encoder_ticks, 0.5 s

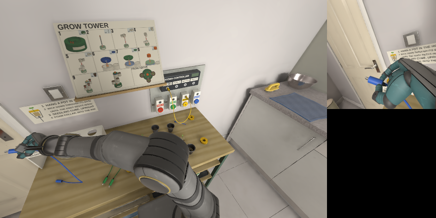R joints -54 18 -3 97 -35 -11 105, 400 513 366, -9 91 -40, 99 13 7, 2, tips 14 28 90, 15 48 92, 6 38 53. Torso joints 582. Base. Head -20 40. Camera 19 130 744, 72 -26 -64, -34 -94 0
1434,2254,2015,3147,1655,1929,3248,2,14,28,90,15,48,92,6,38,53,582,0,0,2048,1820,2503

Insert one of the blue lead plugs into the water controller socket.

1258,2277,1858,2880,1795,2140,3269,0,17,46,80,19,32,80,6,38,53,582,0,0,2048,1820,2503
